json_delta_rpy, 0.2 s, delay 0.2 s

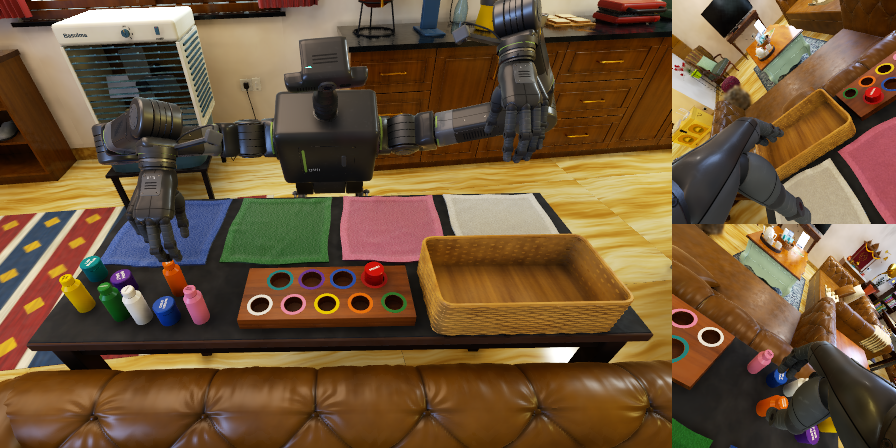R 592 -275 134, 1 1 -100, 100 -1 1, 49, tips 15 15 125, 24 79 126, 6 79 125, -10 41 66, -21 39 60. L 457 341 259, 0 0 -100, -100 1 0, 96, tips 15 12 123, 21 -106 124, 4 -106 125, -13 -107 122, -28 -104 102. Base. Camera 1077 21 572, -77 0 -64, 1 100 -2

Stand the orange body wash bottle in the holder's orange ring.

{"right": {"position": {"x": -0.1, "y": -4.6, "z": -16.4}, "grip": 0.50}}
